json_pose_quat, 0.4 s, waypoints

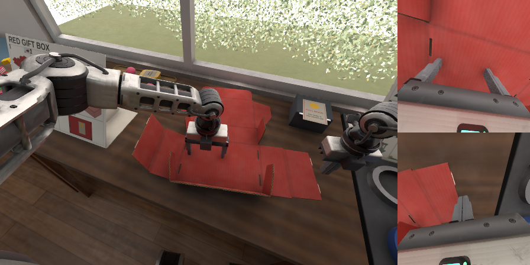R 419 -321 39, 1 0 -100, -2 -100 -1, 0. L 444 35 15, 1 0 -100, 2 -100 0, 99. Base. Head 8 50. Camera 114 12 501, 64 9 -76, 15 -99 0
{"right": {"position": [0.419, -0.321, 0.039], "rotation": [0.002, -1.000, 0.008, -0.005], "gripper": 0.000}, "left": {"position": [0.444, 0.035, 0.015], "rotation": [0.000, -1.000, -0.011, -0.007], "gripper": 0.099}, "base": [0.000, 0.000, 0.000], "head": [0.146, 0.864]}

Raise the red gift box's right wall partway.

{"right": {"position": [0.421, -0.318, 0.012], "rotation": [0.003, -1.000, 0.008, -0.003], "gripper": 0.005}, "left": {"position": [0.441, 0.034, 0.001], "rotation": [0.000, -1.000, -0.012, -0.004]}}
